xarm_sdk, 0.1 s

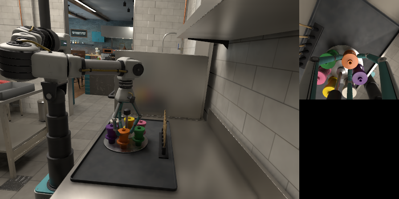R 489 -283 100, 0 0 -100, -100 -3 0, 54, tips 0 -31 198, 31 19 200, -28 19 199. Base. Camera 639 -1027 462, -6 96 -26, 100 8 6
arm.set_servo_cartesian([488.9, -282.7, 99.6, 179.9, -0.1, -88.2])
arm.set_gripper_position(265)
arm.move_thumb(0.0, -30.6, 198.2)
arm.move_index(30.6, 18.9, 199.6)
arm.move_middle(-28.3, 19.4, 198.9)
base.move(0.0, 0.0, 0.0)

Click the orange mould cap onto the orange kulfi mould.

arm.set_servo_cartesian([489.0, -282.9, 110.8, 179.9, -0.1, -88.2])
arm.set_gripper_position(277)
arm.move_thumb(0.0, -32.7, 198.2)
arm.move_index(32.0, 19.8, 199.1)
arm.move_middle(-30.3, 19.9, 198.9)
base.move(-0.1, 0.0, 0.0)
